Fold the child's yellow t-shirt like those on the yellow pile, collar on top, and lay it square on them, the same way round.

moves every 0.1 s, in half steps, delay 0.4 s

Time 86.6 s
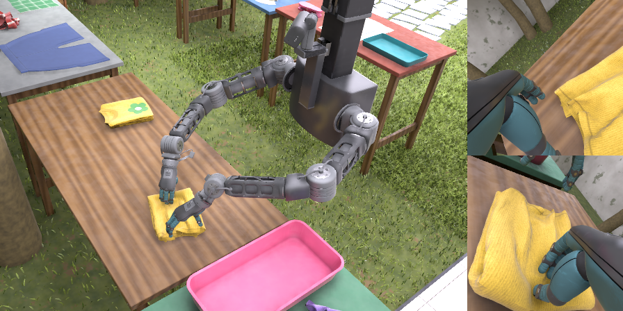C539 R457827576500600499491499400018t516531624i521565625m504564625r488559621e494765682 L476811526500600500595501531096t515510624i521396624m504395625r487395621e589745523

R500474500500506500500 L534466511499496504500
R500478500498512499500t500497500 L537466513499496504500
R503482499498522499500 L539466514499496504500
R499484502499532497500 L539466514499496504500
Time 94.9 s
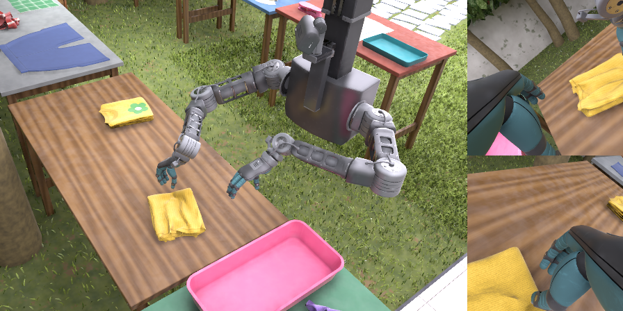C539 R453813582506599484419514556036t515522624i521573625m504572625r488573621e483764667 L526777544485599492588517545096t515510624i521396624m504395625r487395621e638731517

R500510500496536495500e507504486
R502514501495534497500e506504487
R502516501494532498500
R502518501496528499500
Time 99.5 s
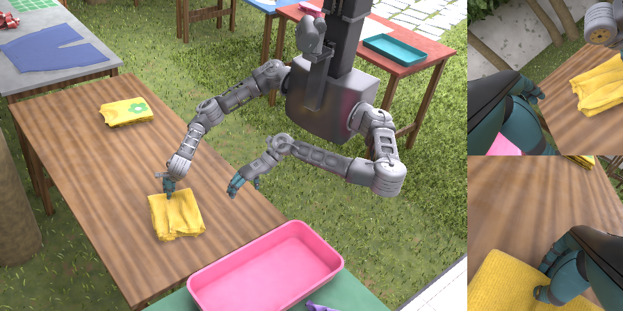C539 R453828583495598482470516594017t515531624i521564625m504562625r488562621e491771654 L526777544485599492588517545096t515510624i521396624m504395625r487395621e638731517

Rt500506500i500495500m500495500r500495500
Ri500495500m500495500r500495500
Rt500507500i500495500m500494500r500495500
Rt500508499i500494500m500494499r500495500
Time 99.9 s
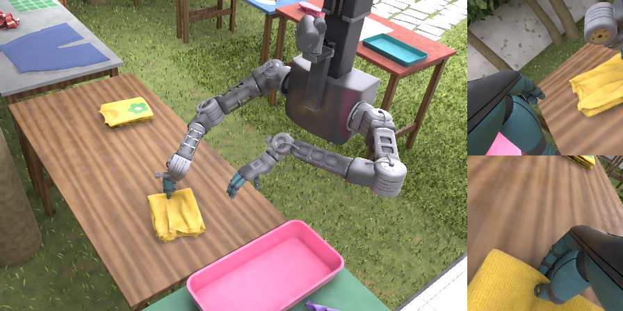C539 R453828583495598482470516594011t515533625i521559625m504558625r488556622e491771654 L526777544485599492588517545096t515510624i521396624m504395625r487395621e638731517

Ri500494499m500493499
Rt500504498i500493498
Rt501514496i499493497m501496498
Rt503531487i498484493m501492495
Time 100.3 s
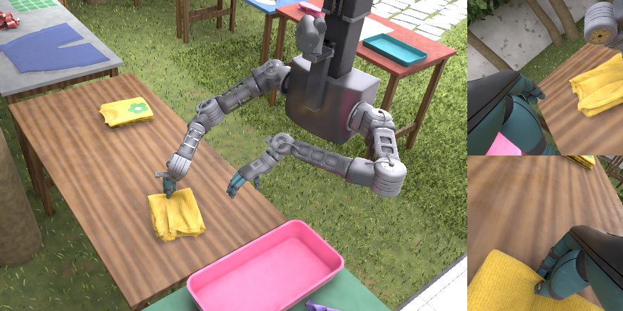C539 R453828583495598482470516594004t515535626i521555626m504553626r487550622e490771654 L526777544485599492588517545096t515510624i521396624m504395625r487395621e638731517

Rt506545477i497477488m502488492
Rt507547473i498473486m502486492
Rt507546473
hold
Rt506545473
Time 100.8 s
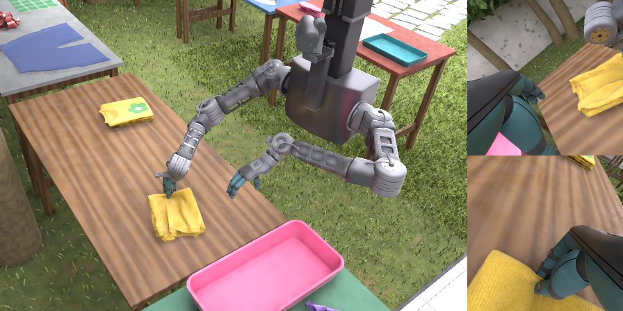C539 R453828583495598482470516594001t515536626i521553626m504551626r487547622e490771654 L526777544485599492588517545096t515510624i521396624m504395625r487395621e638731517

R500504500
hold
hold
R502504501
hold
R500506500
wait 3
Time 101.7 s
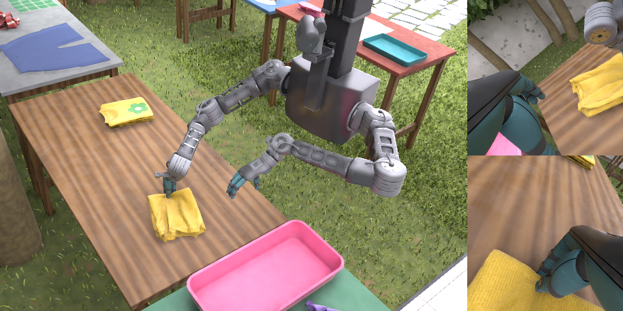C539 R453828583495598482470516594000t515539625i521553626m502549625r487547622e490771654 L526777544485599492588517545096t515510624i521396624m504395625r487395621e638731517

hold
hold
R502506501
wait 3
R502502501
R500496500
R501488498
R501478498t507545474
R502470497
R499468497i497471485
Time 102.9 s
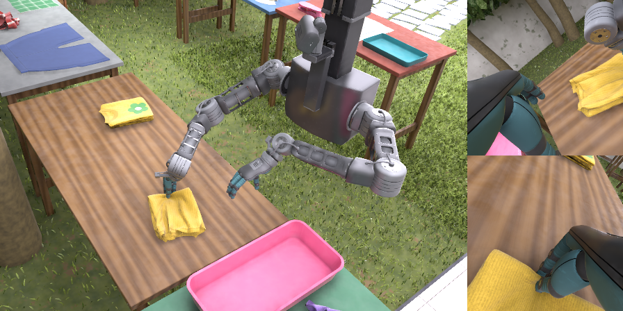C539 R453828583495598482470516594000t515539625i521553626m502549625r487547622e490771654 L526777544485599492588517545096t515510624i521396624m504395625r487395621e638731517

R501468496498500499500t507544474e491484499
R501466496497500498500
R502466494495500497500
R502468494
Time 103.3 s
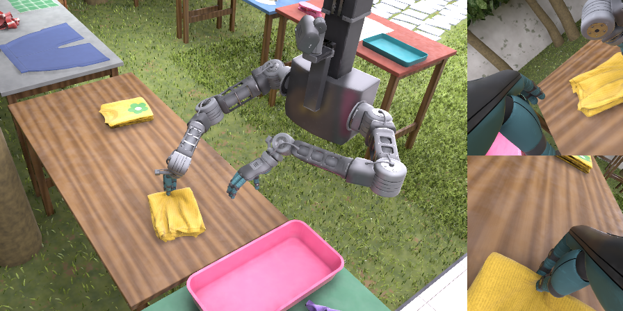C539 R453823583495598482470516594000t514540625i521554626m502550625r487547622e490770654 L526777544485599492588517545096t515510624i521396624m504395625r487395621e638731517

R502470494498500496500e492480497
R502474494497500498500e490476500
R501480496497500498500e492482502
R502488497e496490499
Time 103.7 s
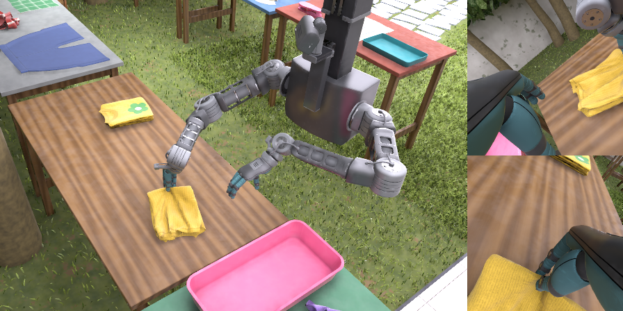C539 R453817582496598479470519594000t515540625i522554627m502550625r487547622e488768654 L526777544485599492588517545096t515510624i521396624m504395625r487395621e638731517

R501494498
hold
hold
hold
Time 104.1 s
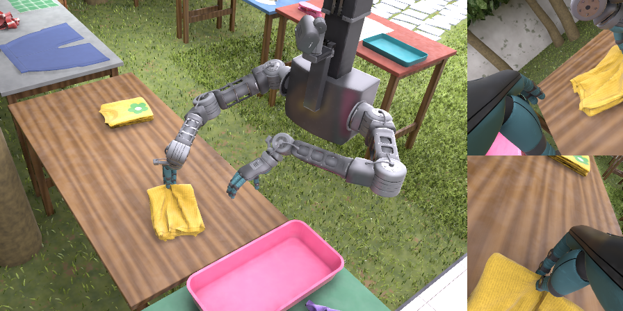C539 R454812581498597478470521593000t515540625i522554627m502550625r487547622e487764654 L526777544485599492588517545096t515510624i521396624m504395625r487395621e638731517

R500498500
R501496498
R502490497e496486499
R502484497e494482498
R501478496500498500500e494478498
